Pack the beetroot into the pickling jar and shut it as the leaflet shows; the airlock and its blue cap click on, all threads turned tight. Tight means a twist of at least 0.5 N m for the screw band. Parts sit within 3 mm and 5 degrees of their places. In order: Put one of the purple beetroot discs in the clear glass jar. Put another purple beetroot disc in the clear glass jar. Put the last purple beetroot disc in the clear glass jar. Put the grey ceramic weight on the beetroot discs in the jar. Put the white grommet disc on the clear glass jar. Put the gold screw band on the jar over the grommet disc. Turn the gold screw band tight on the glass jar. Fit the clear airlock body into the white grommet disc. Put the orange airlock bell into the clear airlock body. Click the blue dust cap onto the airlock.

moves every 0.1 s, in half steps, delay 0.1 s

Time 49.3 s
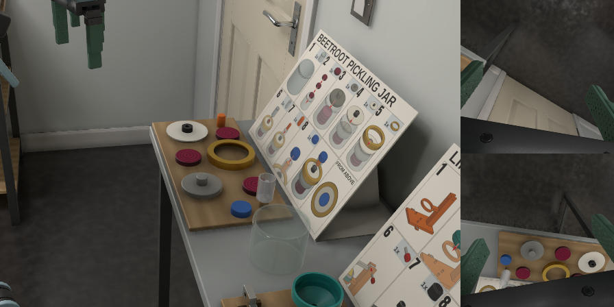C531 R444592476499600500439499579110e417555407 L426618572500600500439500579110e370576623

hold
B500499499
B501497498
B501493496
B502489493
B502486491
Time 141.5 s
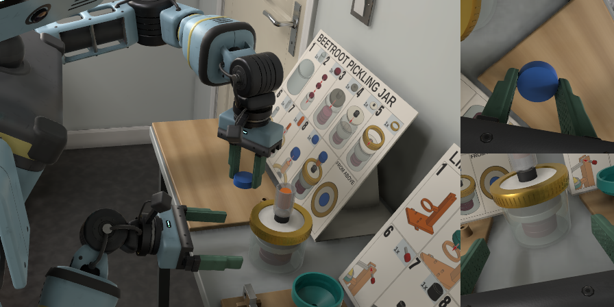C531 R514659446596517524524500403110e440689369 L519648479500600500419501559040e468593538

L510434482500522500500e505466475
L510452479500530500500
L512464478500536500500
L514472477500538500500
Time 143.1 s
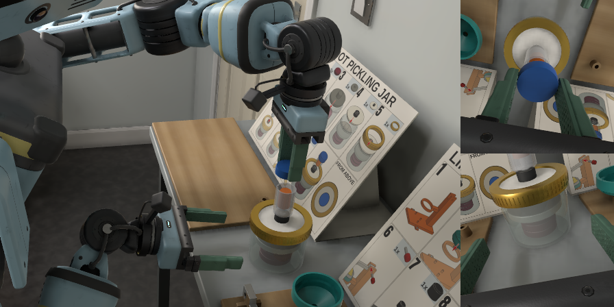C531 R514659446596517524524500403110e440689369 L534625449500600500476500597040e478584501

hold
L500512500
L500524500
L500530500
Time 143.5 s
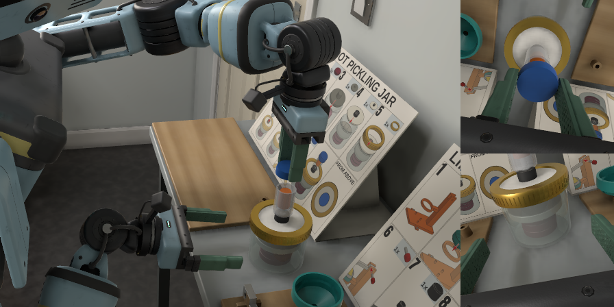C531 R514659446596517524524500403110e440688369 L534626449500600500475500597040e478584501

L500528500
L500524500
L500518500
L500516500
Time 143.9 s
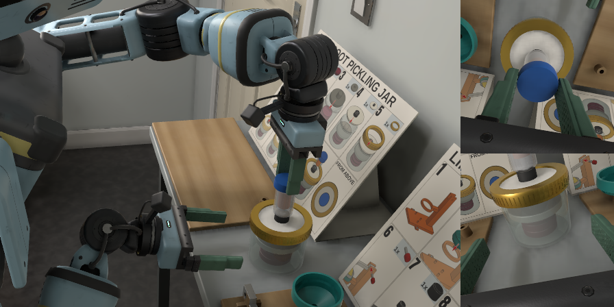C531 R514659446596517524524500403110e440688369 L534632449500600500475500597040e479587502

L500516500
L500518500
L500516500
hold
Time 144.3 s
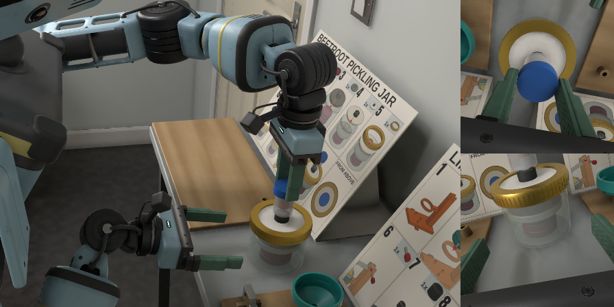C531 R514659446596517524524500403110e440688369 L534635449500600500475500597040e479589503

hold
L498504501
L498496501
L498494501
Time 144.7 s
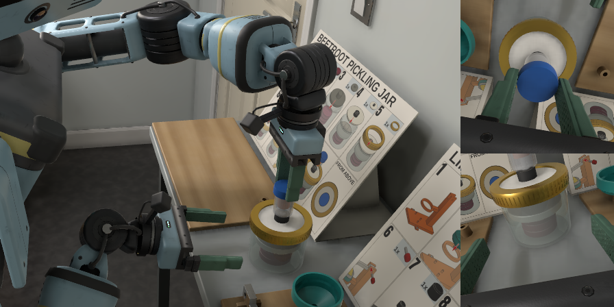C531 R514659446596517524524500403110e440689369 L534635449500600500475500597040e479589503

hold
hold
L499494498
L500500500
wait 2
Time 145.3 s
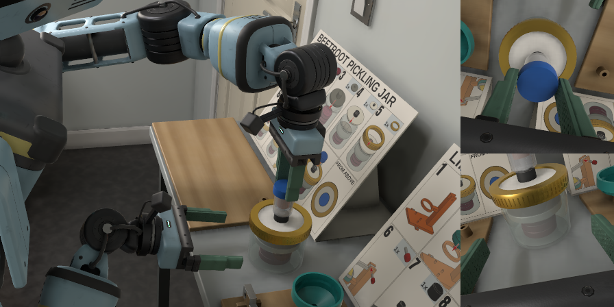C531 R514659446596517524524500403110e440688369 L534635449500600500475500597040e479589503

hold
L500500500500500500516
hold
hold
hold
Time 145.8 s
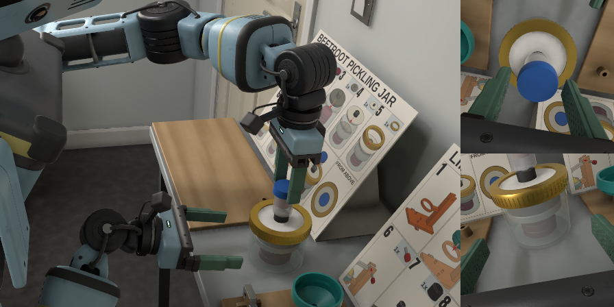C531 R514659446596517524524500403110e440688369 L534635449500600500475500597056e479589503

hold
L499486498
L499468498
L493454507
L483450518
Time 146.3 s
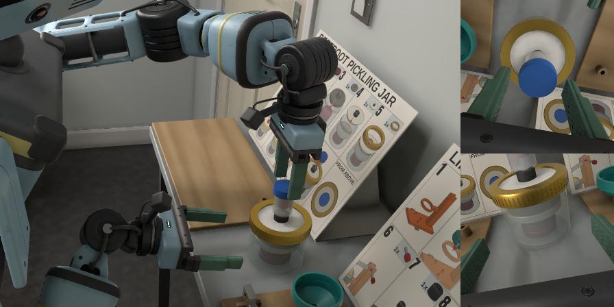C531 R514659446596517524524500403110e440688369 L534632449500600500475500597056e479587502

L465458537
L447474554
L443484559
L446488556
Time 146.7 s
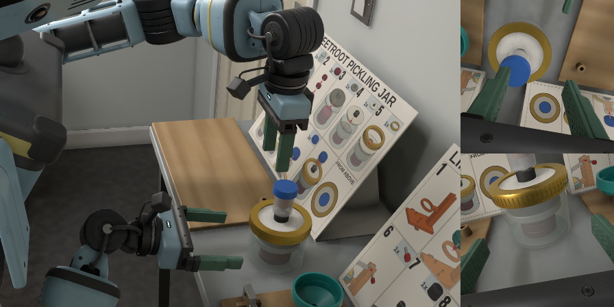C531 R514659446596517524524500403110e440688369 L526623457500600500475500597056e476583513

L458490542
L472492527
L485496514
hold
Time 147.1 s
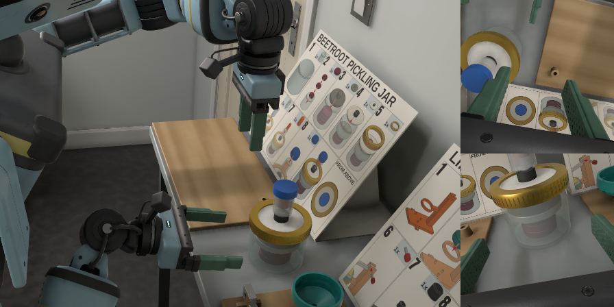C531 R514659446596517524524500403110e440688369 L517621466501600500475500597056e471582527

hold
hold
hold
hold
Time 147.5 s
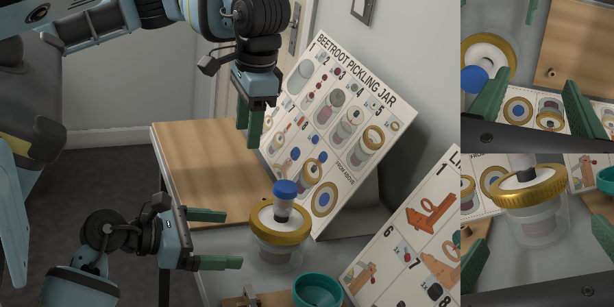C531 R514659446596517524524500403110e440688369 L516620467500600500475500597056e471582527

hold
hold
hold
hold
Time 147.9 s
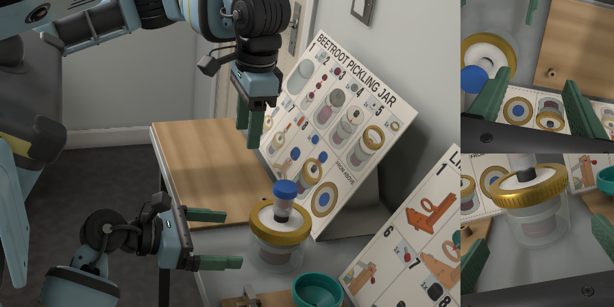C531 R514659446596517524524500403110e440688369 L516620467500600500475500597056e471582527

done
